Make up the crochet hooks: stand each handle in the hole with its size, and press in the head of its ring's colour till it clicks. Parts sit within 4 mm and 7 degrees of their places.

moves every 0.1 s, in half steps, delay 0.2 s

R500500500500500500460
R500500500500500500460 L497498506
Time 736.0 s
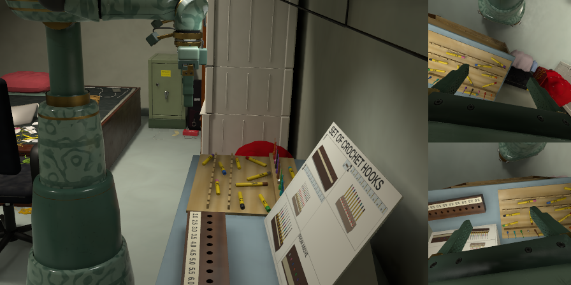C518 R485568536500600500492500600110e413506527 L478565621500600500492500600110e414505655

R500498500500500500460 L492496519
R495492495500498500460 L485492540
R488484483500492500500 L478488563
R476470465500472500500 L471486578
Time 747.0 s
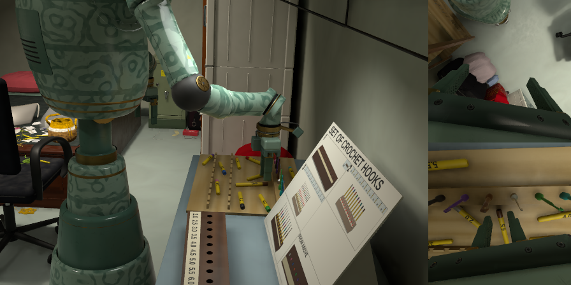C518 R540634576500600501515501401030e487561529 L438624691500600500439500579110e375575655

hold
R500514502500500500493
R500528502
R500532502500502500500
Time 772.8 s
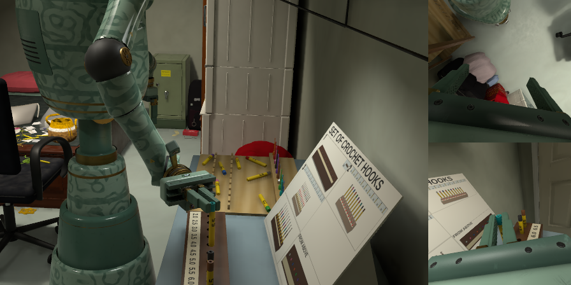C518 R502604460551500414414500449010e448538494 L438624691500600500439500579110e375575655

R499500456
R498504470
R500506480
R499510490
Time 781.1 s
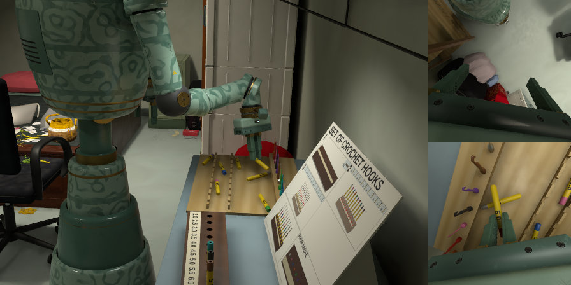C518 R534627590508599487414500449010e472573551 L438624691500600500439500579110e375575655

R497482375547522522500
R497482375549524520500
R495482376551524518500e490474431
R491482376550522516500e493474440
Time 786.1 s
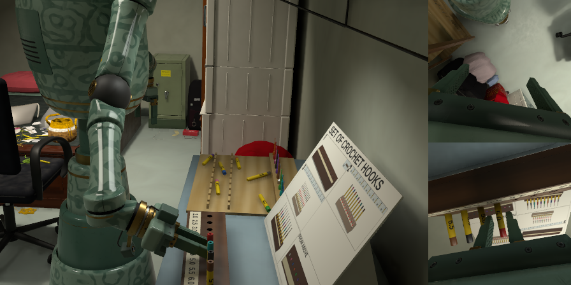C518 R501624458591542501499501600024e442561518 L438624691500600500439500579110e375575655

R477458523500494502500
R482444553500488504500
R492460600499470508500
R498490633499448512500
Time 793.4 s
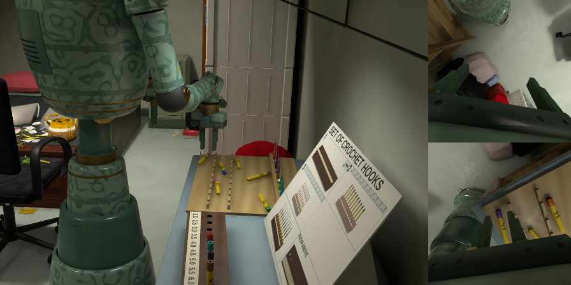C518 R498634636500600500595500469030e473572569 L438624691500600500439500579110e375575655

hold
R498514500500500500488
R496530500
R498532500
R500526500502500500500
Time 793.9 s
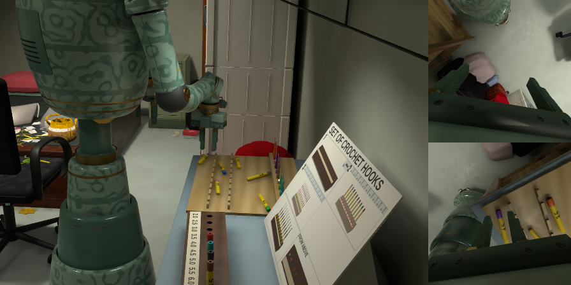C518 R498636636500600499595500469018e473572569 L438624691500600500439500579110e375575655

R500514498
hold
R498500500
hold
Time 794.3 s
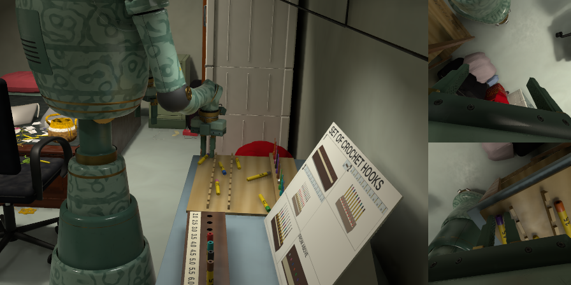C518 R498640636500600500595500469018e474572569 L438624691500600500439500579110e375575655

R500500500500500500482
R500500500
hold
hold
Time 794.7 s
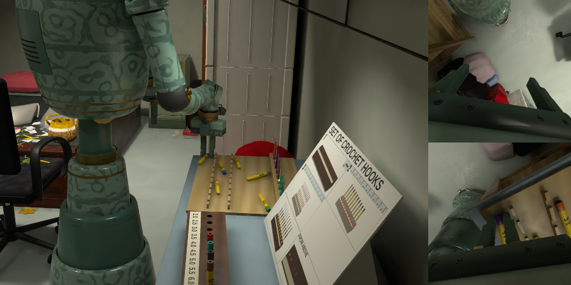C518 R498640636500600500595500469011e474572569 L438624691500600500439500579110e375575655

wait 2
R500490498
R499478492500502500500
R500462468500506500500
R501452439500514500500e475508443
R500454405502530500500e459508414
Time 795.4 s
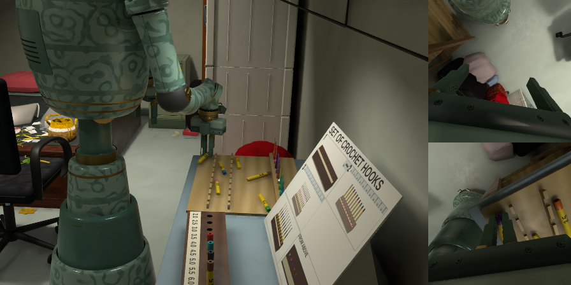C518 R497638635500600500595500468011e473573565 L438624691500600500439500579110e375575655

R498460383504548498500e447502396
R499468377503564496500e439496395
R500474381503576496500e430490408
R501478391503582496500e424484425
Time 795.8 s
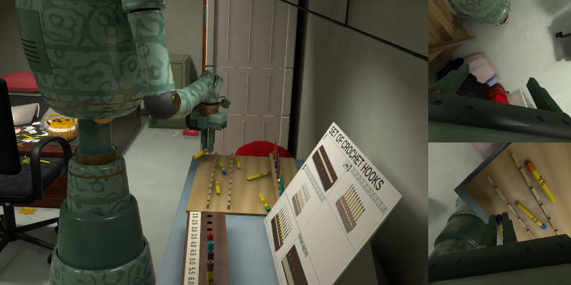C518 R497628615502600503583500445011e463573546 L438624691500600500439500579110e375575655

R500480397503584494500e420480439
R500480401501584492500e420478451
R500480401501582492500e417476464
R500478399501582490500e416474474
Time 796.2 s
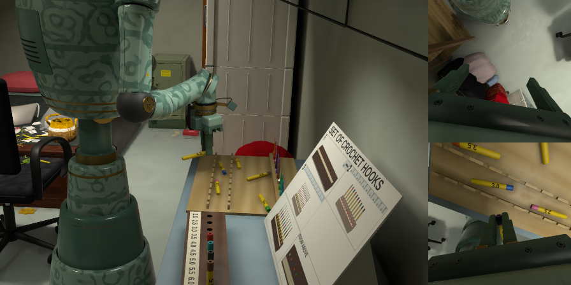C518 R497623593508600504540501408011e447569532 L438624691500600500439500579110e375575655

R500478397498582486500
R501478389493580479500
R499476377488576469500
R498474367480564454500
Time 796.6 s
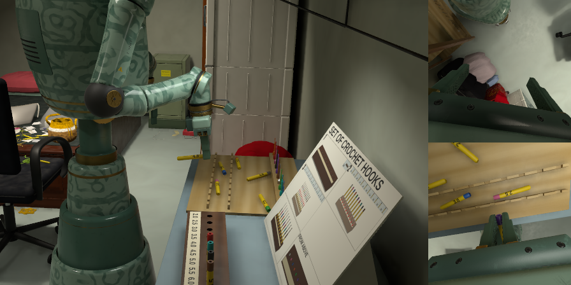C518 R497619572517599498483501401011e430563527 L438624691500600500439500579110e375575655

R499472363469548443500
R500470365460532436500
R500470371454522433500
R499472375449516432500
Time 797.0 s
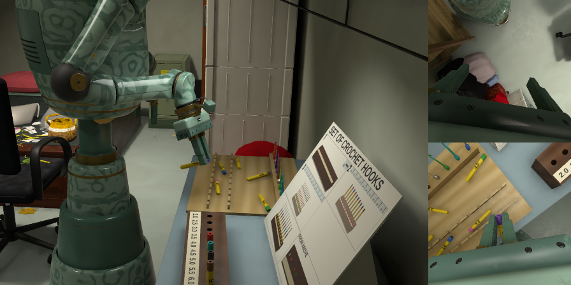C518 R497613545543586471445500417011e414550519 L438624691500600500439500579110e375575655

R499472377448512434500
R499470375448512438500
R498470369449512444500
R498474367456510453500
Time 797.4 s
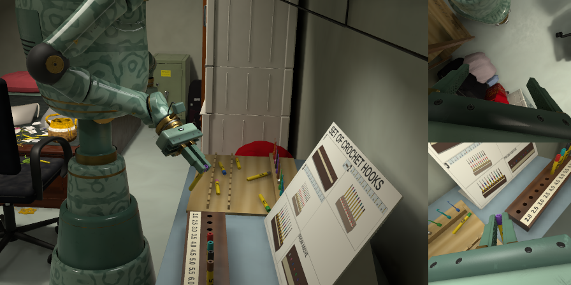C518 R497607519569543442436500423011e407545520 L438624691500600500439500579110e375575655

R496478371468508466500
R497490394481506478500
R498502420489504489500
R498512454
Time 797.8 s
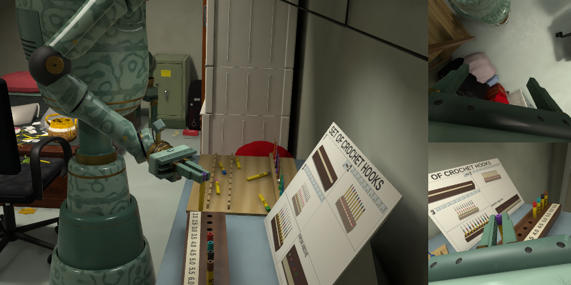C518 R497603496572507431431500427011e409546520 L438624691500600500439500579110e375575655

R500514480
R500510496500500500500
hold
hold
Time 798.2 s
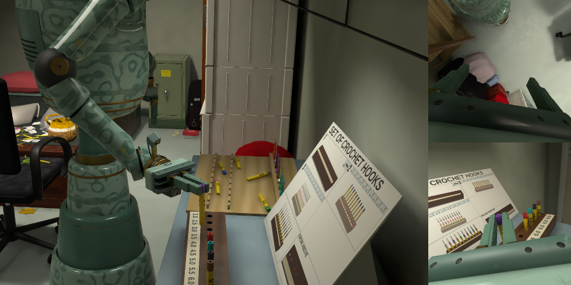C518 R497604484571500430430500429011e413548518 L438624691500600500439500579110e375575655

hold
R506500479e510494485
R509500459
R515500442
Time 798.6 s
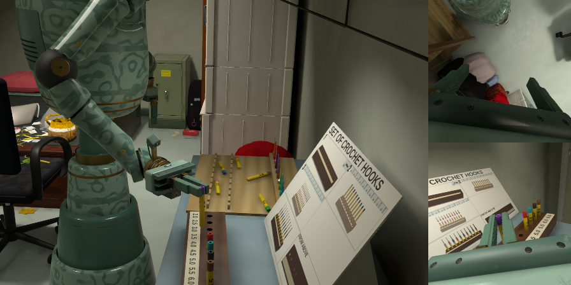C518 R497605483572499430430500428011e414548517 L438624691500600500439500579110e375575655

R516502436
R515500442
R511500456500500502500
R506502469
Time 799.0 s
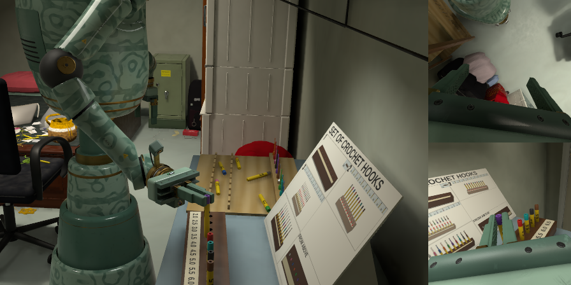C518 R501605471572499430430500428011e419547512 L438624691500600500439500579110e375575655

R505504477
R503510488
R501516496
R500518500
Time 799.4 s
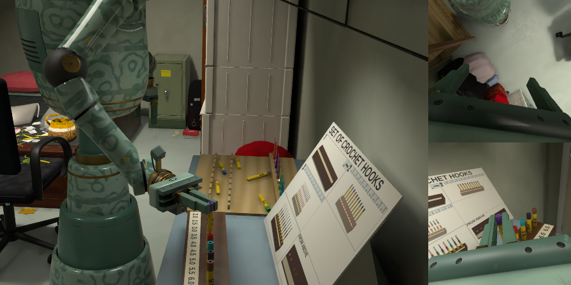C518 R502606466572500430430499428011e421547510 L438624691500600500439500579110e375575655

R500518500
R500522500
R500528500
R500532502
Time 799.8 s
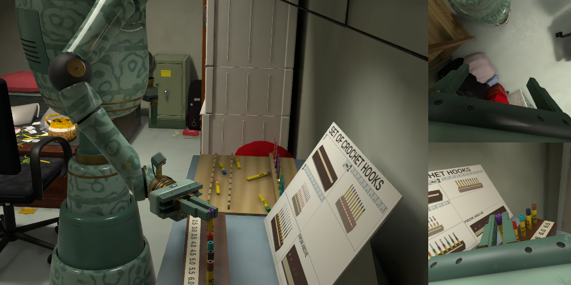C518 R502610466572500430430499428011e423549511 L438624691500600500439500579110e375575655

R500532502
R500526500
R500518500
hold
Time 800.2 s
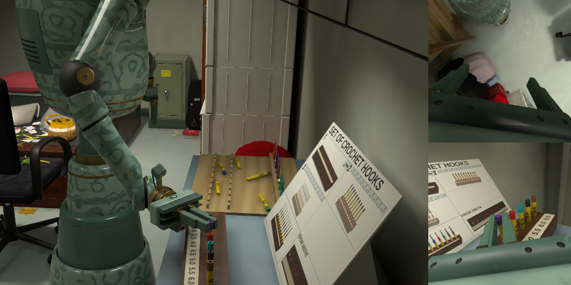C518 R502617466572500430430499428011e428554514 L438624691500600500439500579110e375575655

hold
hold
R498500500500500500513
hold
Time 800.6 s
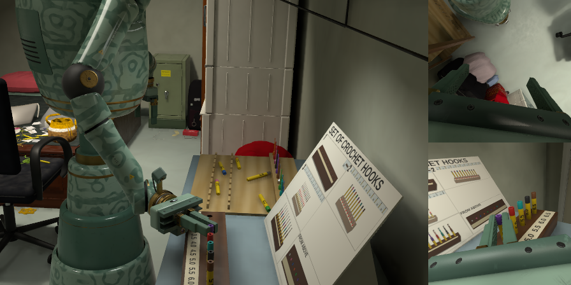C518 R502618466572500430430499428011e428554514 L438624691500600500439500579110e375575655

R500498500
hold
R497496506
R491494521
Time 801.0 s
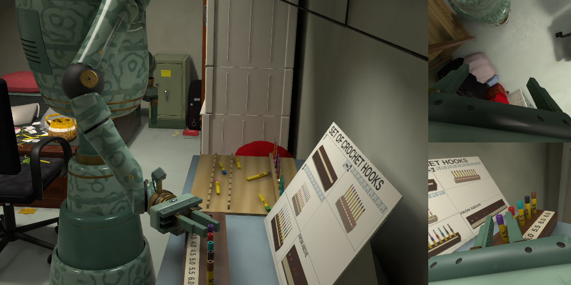C518 R502617466572500430430499428024e428554514 L438624691500600500439500579110e375575655

R490498552507502505500
R495504591518506518500
R503512608534510532500e449478510
R509518606550514546500e462476499
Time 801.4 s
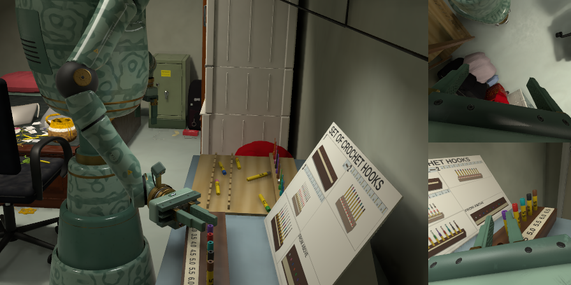C518 R500617476570508429429500430024e422553517 L438624691500600500439500579110e375575655

R516522597561514553506e483480490
R521522592565514554500e508492485
R529522589569516552500e537512485
R537526592571520550500e564534494
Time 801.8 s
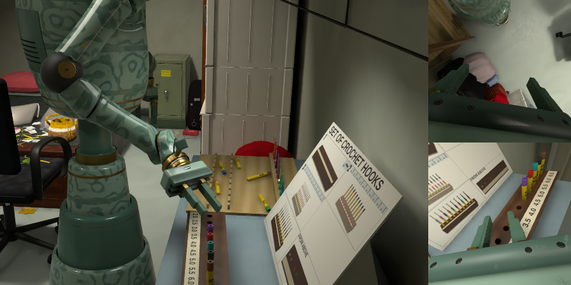C518 R503621496551557435421500438030e417549516 L438624691500600500439500579110e375575655

R552528596570526544500e591560517
R573528600567538538500e616580546
R593530599562546531500e637582566
R606530596559548523500e646564573
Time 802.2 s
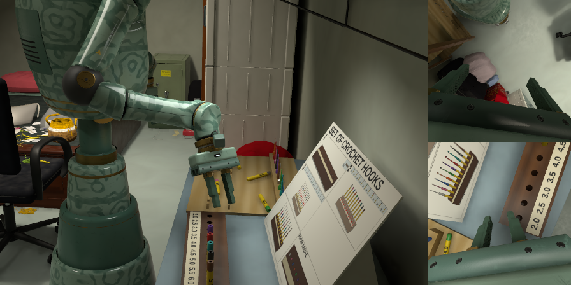C518 R513627516518592466411501455030e434560519 L438624691500600500439500579110e375575655

R599526585548540516500e629538563
R581520567531528508500e599518548
R556514546517514504500
R532508528
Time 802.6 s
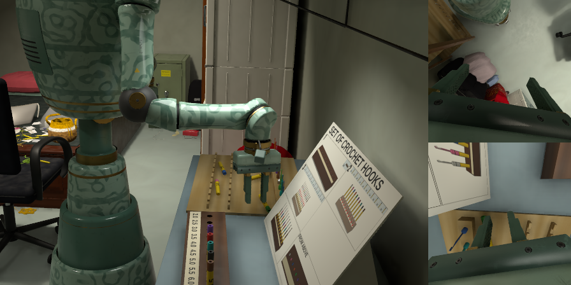C518 R533633533500600497402500482030e461569532 L438624691500600500439500579110e375575655

R514504512502502500500
R504500503
hold
hold
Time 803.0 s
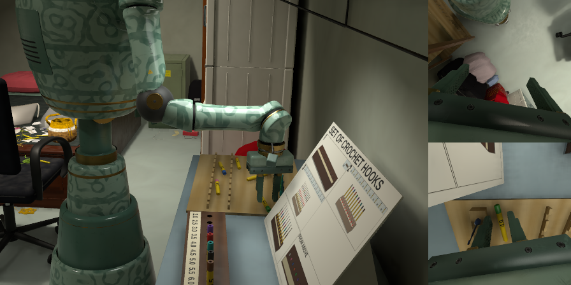C518 R537634537500600500401500484030e466570534 L438624691500600500439500579110e375575655

hold
R500516500500500498489
R500528502
R500530502500500500500
R500524502
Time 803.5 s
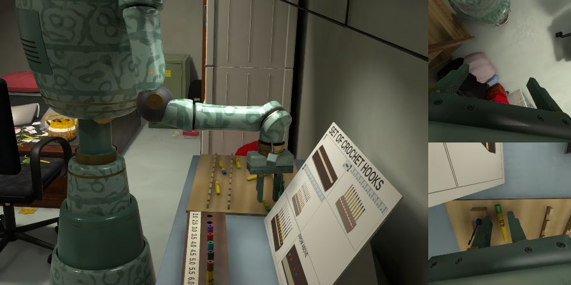C518 R537636537500600500401500484019e466570535 L438624691500600500439500579110e375575655

R500514500
hold
R500502500500500500481
R500500500
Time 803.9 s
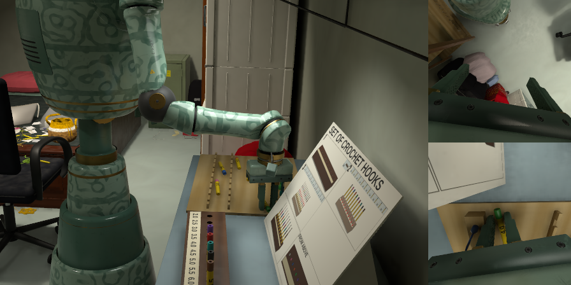C518 R538640537500600500401500484019e467570535 L438624691500600500439500579110e375575655

hold
hold
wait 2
R500490500
R500476498
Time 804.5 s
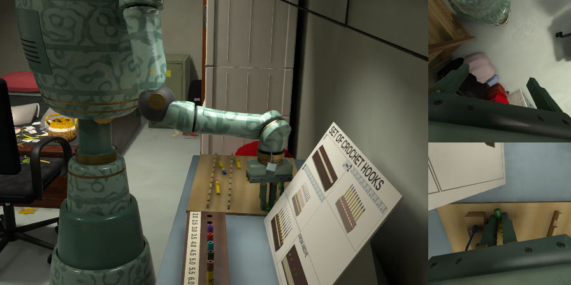C518 R538640537500600500401500484010e467570535 L438624691500600500439500579110e375575655

R495446495498500500500
R488422487490498499500e477502497
R477414475465496494500e464504500
R467422462438496489500
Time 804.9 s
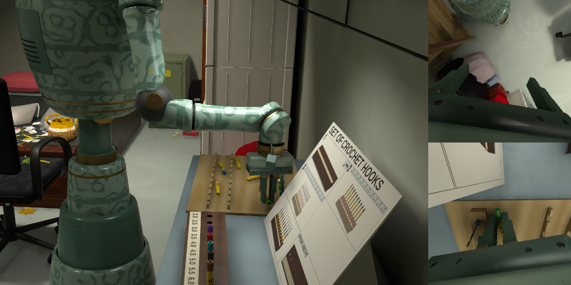C518 R537630536501600497401500484010e464570534 L438624691500600500439500579110e375575655

R460442456422496487500
R463460458418494486500
R465474458417494484500
R464478456417494482500
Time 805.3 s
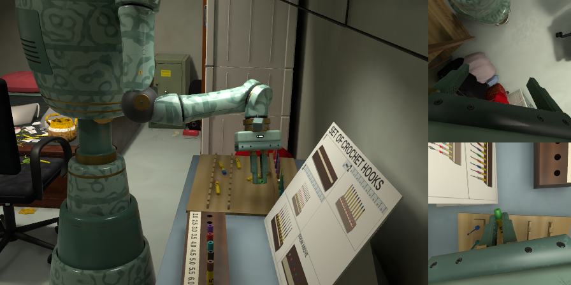C518 R529618528510586451402500480010e455570533 L438624691500600500439500579110e375575655

R460482454417492480500
R458482453421486479500
R451478444429472478500
R446474434441454477500e459450410
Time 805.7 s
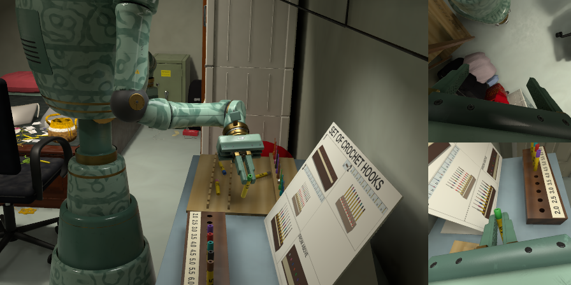C518 R521614519524543413404500474010e449569530 L438624691500600500439500579110e375575655

R439474429459438479500e458416374
R437472427476426485500
R434474425484426488500
R434478423489432489500
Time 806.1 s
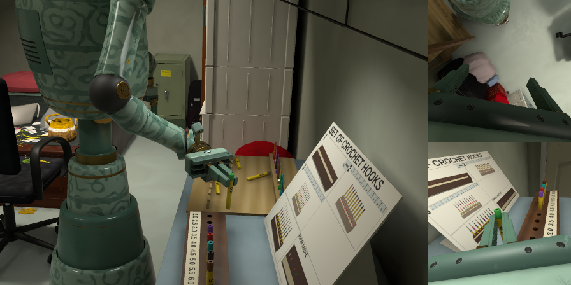C518 R509608505563509423423501436010e441553507 L438624691500600500439500579110e375575655

R443488432493452491500
R453498447495474495500
R472508467
R486512486
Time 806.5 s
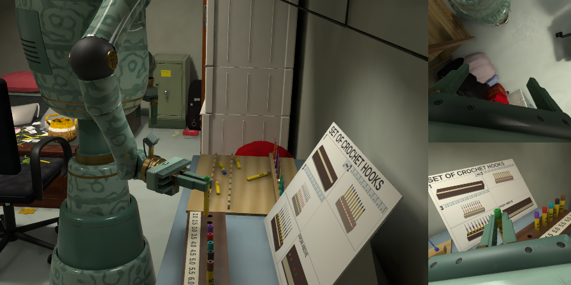C518 R498606491587501451451500413010e439537495 L438624691500600500439500579110e375575655

R498508496
R500504500500500500500
hold
hold
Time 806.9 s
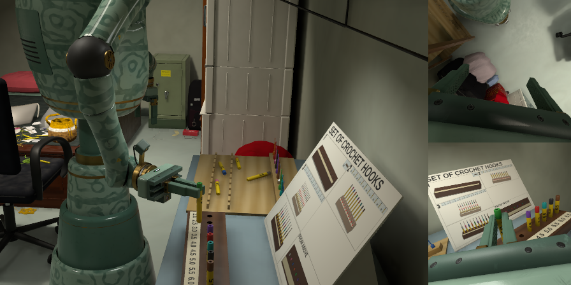C518 R496607489587500451451500413010e438538496 L438624691500600500439500579110e375575655

R508498483
R516498464
R520500449
R521502445e527492489
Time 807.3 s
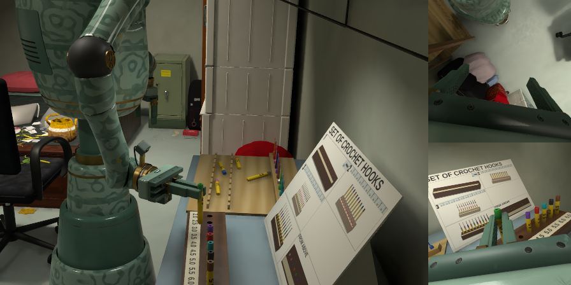C518 R497607486588500452452500412010e439538495 L438624691500600500439500579110e375575655

R518500453
R514500466
R507504477
R506508483
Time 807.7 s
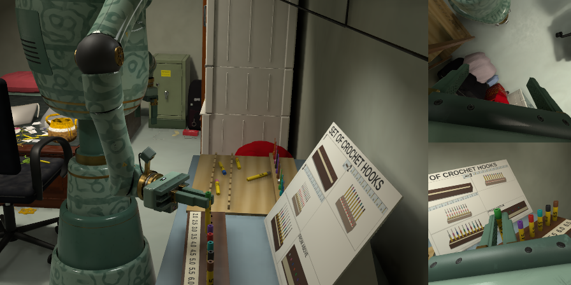C518 R501608476588500452452500412010e443536493 L438624691500600500439500579110e375575655

R503512492
R502516498
R500518502
R500520502
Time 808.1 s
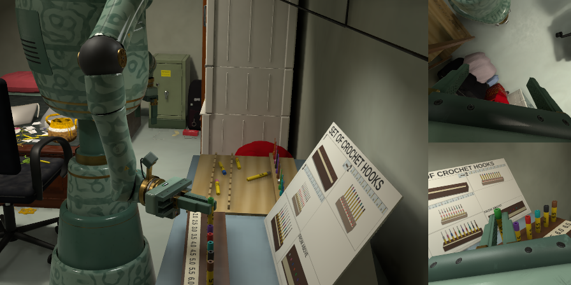C518 R502610474588500452452500412010e444538495 L438624691500600500439500579110e375575655

R498524500
R498528500
R500532500
R500532500
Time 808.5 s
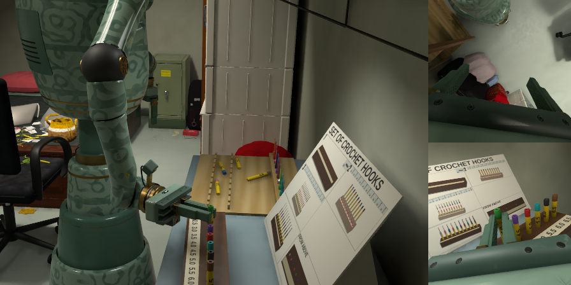C518 R502614474587500452452500413010e444542497 L438624691500600500439500579110e375575655

R500524500
R500516500
hold
hold
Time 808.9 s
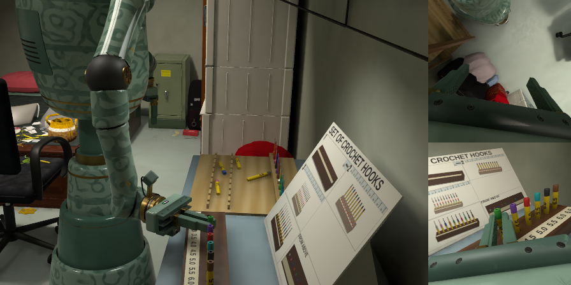C518 R502620474587500452452500413010e445548502 L438624691500600500439500579110e375575655

hold
R500502500500500500513
R500500500
hold
